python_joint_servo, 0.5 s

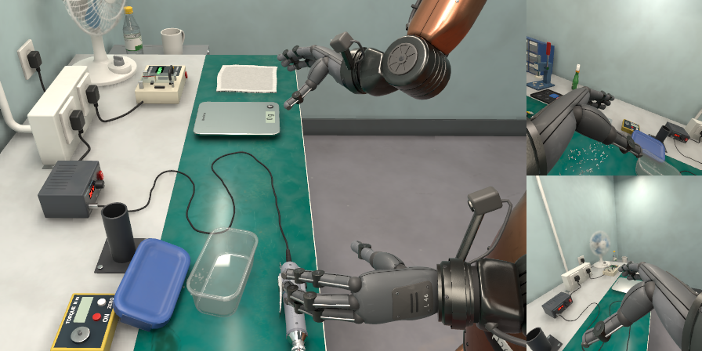R joints -23 25 -10 129 66 -68 25, 519 -219 329, 84 -5 -54, 4 -99 16, 81, tips 13 -23 96, 18 101 97, 3 101 98, -11 102 95. L joints 5 26 -4 145 -19 -67 57, 481 128 288, 60 -73 -33, -79 -60 -12, 81, tips 13 10 103, 18 -89 104, 3 -89 105, -11 -90 102. Torso joints 116. Camera 547 502 681, 0 -80 -60, -100 -1 0
right.servo_j([-0.399, 0.441, -0.178, 2.254, 1.144, -1.191, 0.433])
right.gripper.move(0.081)
right.move_thumb(0.013, -0.023, 0.096)
right.move_index(0.018, 0.101, 0.097)
right.move_middle(0.003, 0.101, 0.098)
right.move_ring(-0.011, 0.102, 0.095)
left.servo_j([0.094, 0.459, -0.066, 2.527, -0.324, -1.171, 0.991])
left.gripper.move(0.081)
left.move_thumb(0.013, 0.010, 0.103)
left.move_index(0.018, -0.089, 0.104)
left.move_middle(0.003, -0.089, 0.105)
left.move_ring(-0.011, -0.090, 0.102)
torso.move(0.116)

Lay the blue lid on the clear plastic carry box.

right.servo_j([-0.361, 0.718, -0.196, 1.994, 0.979, -1.043, 0.233])
right.move_middle(0.003, 0.102, 0.099)
left.servo_j([0.095, 0.459, -0.067, 2.527, -0.325, -1.171, 0.992])
